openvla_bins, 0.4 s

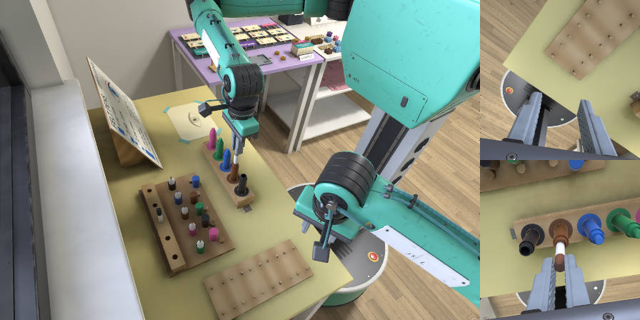R -8 -33 808, -8 69 72, -46 -67 58, 11. L 159 151 608, 2 57 82, -84 -43 32, 40. Base. Camera 733, 8 -69 -72

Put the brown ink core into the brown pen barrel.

125 152 154 128 128 128 19 128 128 128 128 128 128 92 128 128 128
